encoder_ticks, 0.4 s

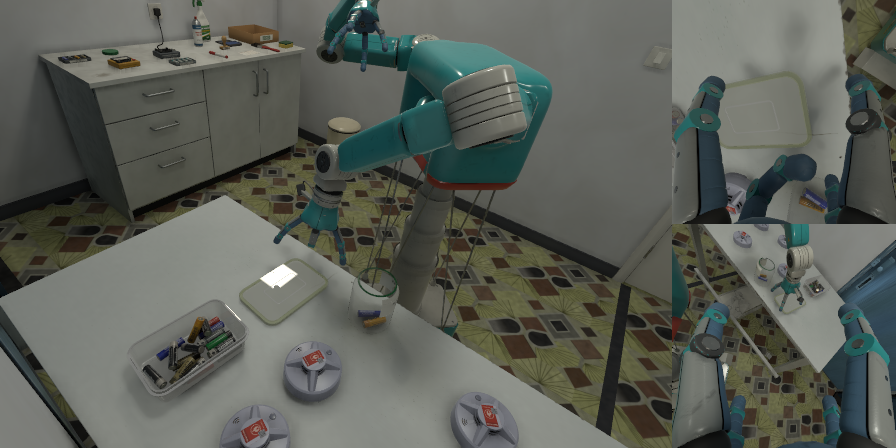R joints 77 37 -19 130 91 -90 135, 321 -30 413, 21 73 -65, 88 -44 -21, 126, tips 0 -73 123, 72 0 123, 0 72 123, -72 0 123. L joints 101 74 -122 115 -101 51 -43, 446 368 76, 20 11 -97, -26 -95 -17, 47, tips 0 78 121, 76 0 122, 0 17 79, -76 0 122. Torso joints 432. Camera 515 966 615, -16 -78 -61, -99 12 10
2927,2468,1836,3522,3080,1019,3590,126,0,-73,123,72,0,123,0,72,123,-72,0,123,3195,2890,662,3353,898,2632,1554,47,0,78,121,76,0,122,0,17,79,-76,0,122,432

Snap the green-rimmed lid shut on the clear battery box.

2927,2468,1836,3522,3081,1019,3589,126,0,-73,123,72,0,123,0,72,123,-72,0,123,3179,2908,710,3430,710,2736,2191,48,0,78,120,76,0,122,0,17,80,-76,0,122,432
